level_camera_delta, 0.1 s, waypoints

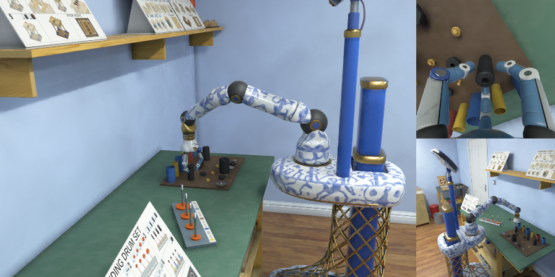R -106 702 1896, 0 100 0, -100 0 -7, 42, tips 0 -29 147, 25 15 147, -25 14 147. Base. Camera 772, -1 28 96, 100 3 0

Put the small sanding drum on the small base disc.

R500500500501500500483t500506498i493496497m508496497 B500500500
